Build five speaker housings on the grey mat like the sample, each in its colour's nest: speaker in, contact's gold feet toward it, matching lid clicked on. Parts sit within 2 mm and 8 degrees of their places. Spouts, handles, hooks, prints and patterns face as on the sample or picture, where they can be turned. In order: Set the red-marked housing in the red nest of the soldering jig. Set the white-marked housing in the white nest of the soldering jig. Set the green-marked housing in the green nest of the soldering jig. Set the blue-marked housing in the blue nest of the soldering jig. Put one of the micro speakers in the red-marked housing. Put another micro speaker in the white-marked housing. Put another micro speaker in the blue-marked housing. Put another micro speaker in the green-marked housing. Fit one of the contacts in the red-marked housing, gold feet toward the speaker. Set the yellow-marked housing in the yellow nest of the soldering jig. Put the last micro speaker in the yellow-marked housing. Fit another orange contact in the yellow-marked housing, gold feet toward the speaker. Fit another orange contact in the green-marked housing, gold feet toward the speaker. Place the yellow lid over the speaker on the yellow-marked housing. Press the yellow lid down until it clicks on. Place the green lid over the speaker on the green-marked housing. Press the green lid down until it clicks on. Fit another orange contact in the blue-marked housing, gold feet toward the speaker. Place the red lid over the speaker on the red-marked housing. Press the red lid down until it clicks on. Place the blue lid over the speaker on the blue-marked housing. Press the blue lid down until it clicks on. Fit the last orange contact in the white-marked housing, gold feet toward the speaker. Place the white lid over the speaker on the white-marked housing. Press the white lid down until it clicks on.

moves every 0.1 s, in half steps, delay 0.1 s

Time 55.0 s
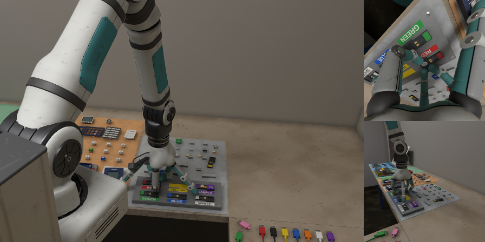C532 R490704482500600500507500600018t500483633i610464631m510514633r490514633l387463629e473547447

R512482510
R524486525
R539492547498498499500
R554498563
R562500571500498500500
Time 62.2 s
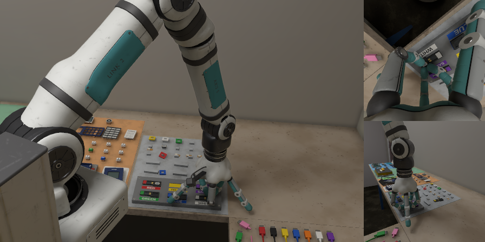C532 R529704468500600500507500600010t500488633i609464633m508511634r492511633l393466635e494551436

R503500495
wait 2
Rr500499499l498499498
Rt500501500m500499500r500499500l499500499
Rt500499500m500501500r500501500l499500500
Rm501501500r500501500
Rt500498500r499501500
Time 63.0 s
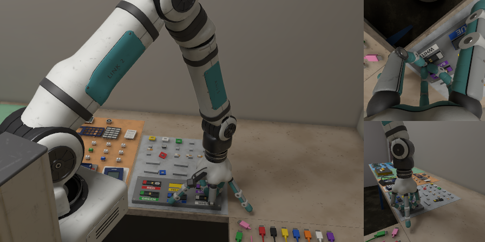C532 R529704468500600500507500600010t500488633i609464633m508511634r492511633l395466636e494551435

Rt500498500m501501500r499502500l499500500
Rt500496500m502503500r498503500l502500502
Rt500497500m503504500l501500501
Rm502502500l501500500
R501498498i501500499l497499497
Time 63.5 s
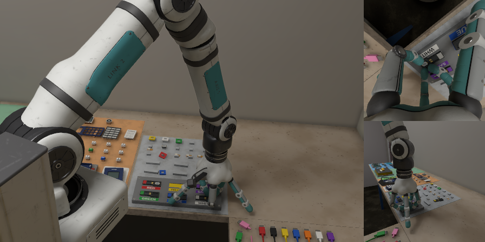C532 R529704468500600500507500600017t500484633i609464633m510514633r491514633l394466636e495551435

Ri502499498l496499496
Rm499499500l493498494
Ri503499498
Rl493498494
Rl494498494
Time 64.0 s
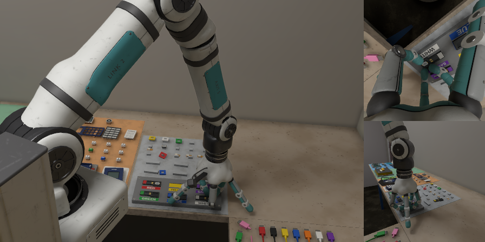C532 R529704468500600500507500600018t500483633i611464631m511514633r490514633l393465634e495551435

Ri501500499r500499500l496499496
R499490497l497499497
R497482501l498499498
R497482512500498500500
R495486530i502499498l497499497
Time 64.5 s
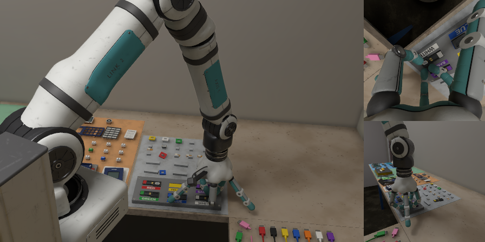C532 R529703468500600500507500600018t500483633i611464631m510514633r490514633l390465632e494550435

R493492555500496500500
R488498573500492500500
R487500582500492500500i501500499l497499497
R487498582500492500500
R487498582500492500500
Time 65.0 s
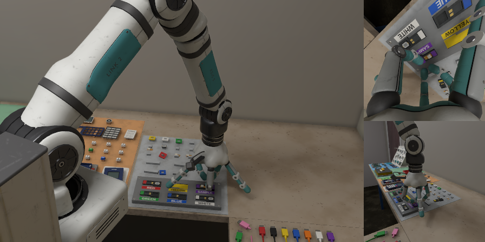C532 R527701484500600500502500600018t500483633i613463629m510514633r490513633l389464631e490553442

R488498578502492501500
R492498561
R496498540502498501500
R497498519i502499498
R500498504501498498500
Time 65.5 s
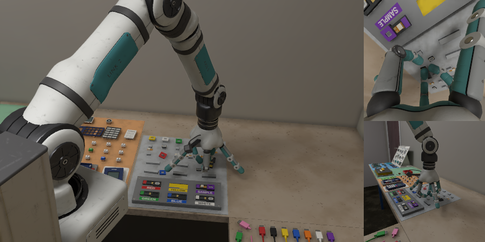C532 R525701502500600500497500600018t500483633i611464631m510514633r490513633l389464631e488559450

hold
hold
hold
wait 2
R488508507500502500500
R479520515
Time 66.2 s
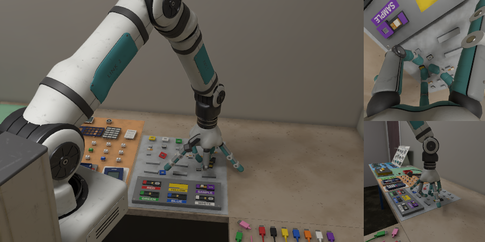C532 R525701503500600500496500600018t500483633i613463629m510514633r490513633l389464631e487559450

R484526511500502500500
R496526502
R501518498
R501512498
R499506497
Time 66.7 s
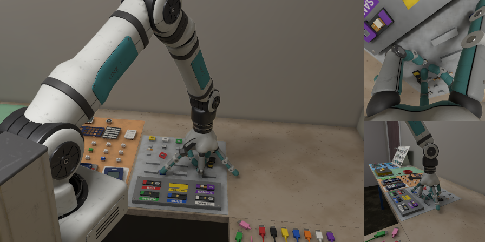C532 R522707505500600500497500600018t500483633i613463629m510514633r490513633l389464631e487564453

hold
hold
hold
Rt500504500m497497500r502497500l498499498
Rt500505500m497496500r503496500
Rt500505500m497495500r503496500
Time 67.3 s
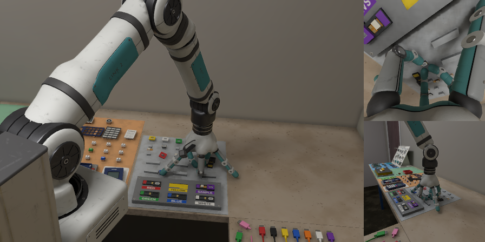C532 R522708505500600500497500600014t500485633i613463629m509513633r491512633l389464631e487564454

Rt500505499m497495499r503495499
Rt500501500m499499499r504495499
Rt500502498i499500501m498498497r501498498
Ri498501502l501501501
Ri497501503m498498498l502501502
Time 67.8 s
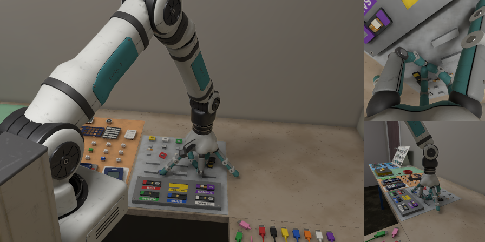C532 R522708505500600500497500600009t500487633i613463629m508510634r493510634l388463630e487564454

Rl502501502
Ri498501502m499498499l501500501
hold
R501496498
R501490498
R500482500
R498476499
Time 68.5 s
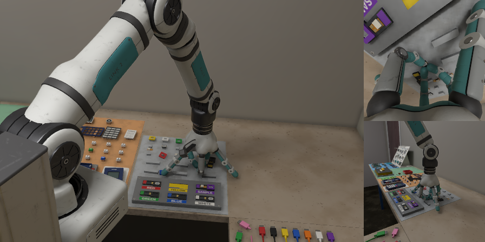C532 R522708505500600500497500600010t500487633i610465632m508511634r492510633l390464632e487564453

R497472491
R492468476500502500500
R485474453500504500500
R478488431500504500500
R473498416499506502500
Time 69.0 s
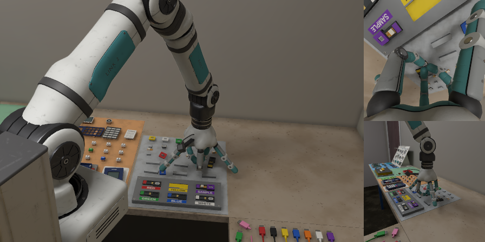C532 R520701500500600500499500600010t500487633i610465632m508511634r492510633l390464632e485557449

R471502412499506502500
R469504411500506500500
R469506411500506500500
R473506423500506500500
R482506443
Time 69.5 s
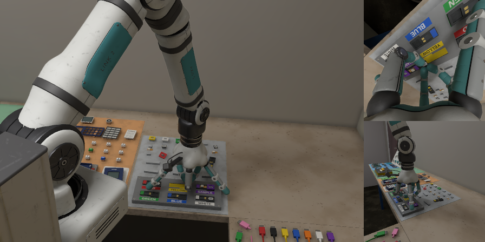C532 R512702477500600500504500600010t500487633i610465632m508511634r492510633l390464632e484548441

R490504467
hold
R499498497
hold
Rr502499499
hold
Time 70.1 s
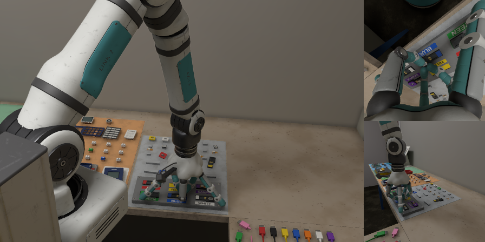C532 R509703469500600500506500600010t500487633i610465632m508511634r492510633l390464632e484546439

hold
hold
hold
R498502499500502500500
R498506499
R498508499
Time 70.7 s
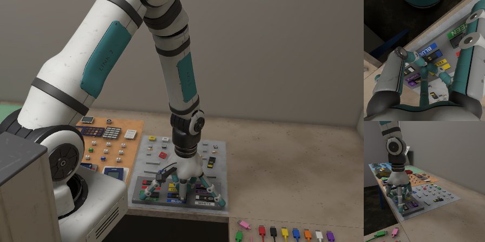C532 R509703469500600500506500600010t500487633i610465632m508511634r492510633l390464632e484546439

R499506497
R502502497
R504500493
hold
Rr502498498
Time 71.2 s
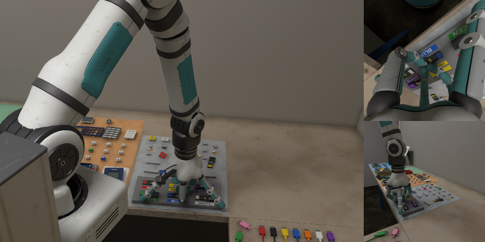C532 R509704469500600500507500600010t500487633i610465632m508511634r493511633l390464632e485547439

hold
hold
Rt500501500m499499499r501499499
Rt500499500m500499500r500499500
Rm500501500r500501500
Rm501501500r499501500
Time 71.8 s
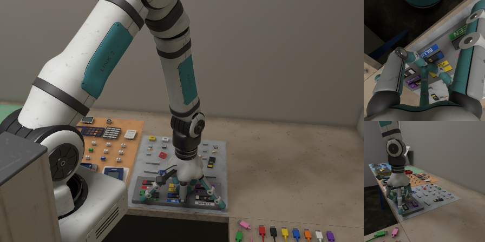C532 R509704469500600500507500600010t500487633i610465632m508511634r493511634l390464632e485547439

R501500498t500498500
Rm502501500r499502500
Rt500496500m503504500r497504500
Rt500497500
hold
hold
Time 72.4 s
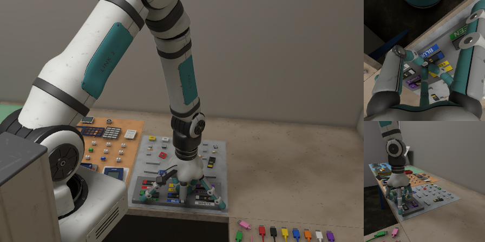C532 R510704469500600500507500600018t500483633i610465632m511514633r491514633l390464632e485547439

hold
Rm500500501
hold
hold
hold
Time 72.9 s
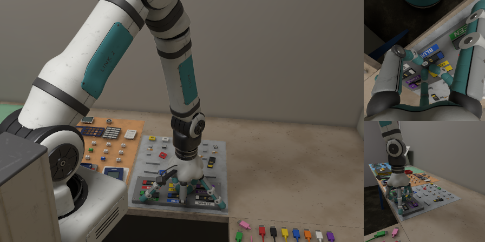C532 R510704469500600500507500600020t500483633i610465632m511515633r490515633l390464632e485547439

R499490497t500501500i503499497m499499499r501498499l497499497
R500482500m498498499
R506482516500510500500
R515486536500520500500i503499497m499499500l497499497
R527494565500536500500
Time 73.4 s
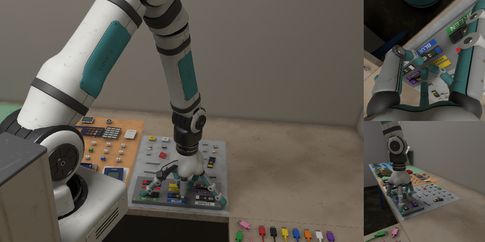C532 R511701471500600500512500599017t500484633i610464632m510513633r490514632l389464631e484546438

R537498590500550500500
R539498601500556500500
R540498600502556501500
R540498600503556499500
R540498600501556498500
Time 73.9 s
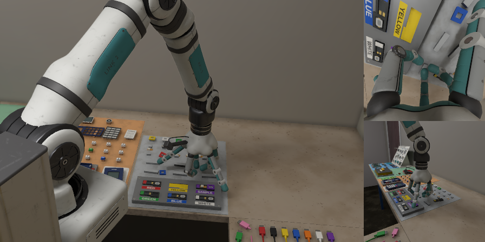C532 R521701497499600500556501583017t500484633i611464631m510513633r491513632l389464631e486555447

R539498601500556500500
R539498601502556501500
R540498600503556499500
R539498594501552498500
R531498574501540498500
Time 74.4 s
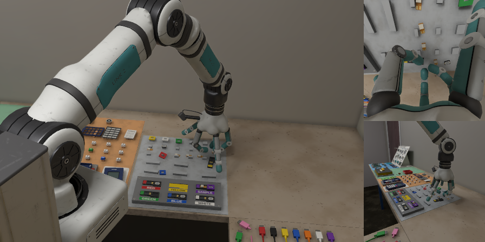C532 R532701524499600499590501543017t500484633i611464631m510513633r491513632l389464630e489572457

R520498551503528499500
R511496524503514499500
hold
hold
R499498497
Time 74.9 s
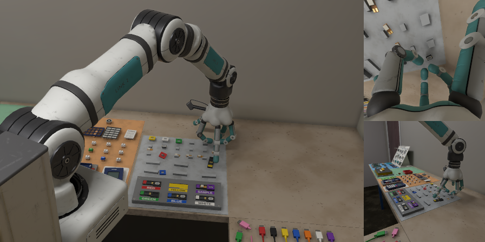C532 R536701534500600500596500527017t500484633i611464631m510513633r491513632l389464630e490583461

hold
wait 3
R508508510500502500500
R513520520500504500500
R507528514
R502524504
